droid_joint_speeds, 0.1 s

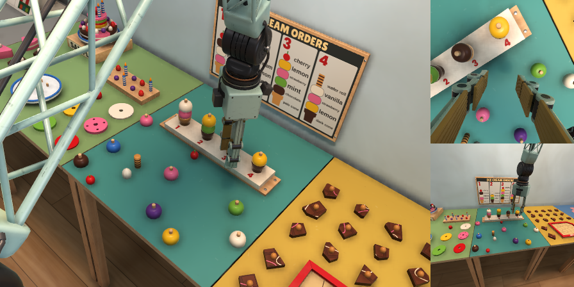R joints -11 49 112 2 18 50, 735 145 130, 1 1 -100, -64 -77 -2, 59. Torso joints 224. Camera 62 -288 883, 60 43 -67, 64 -76 9

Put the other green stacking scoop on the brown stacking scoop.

[0.22, 0.07, 0.29, 0.00, -0.36, -0.21, 0.67, 0.000]
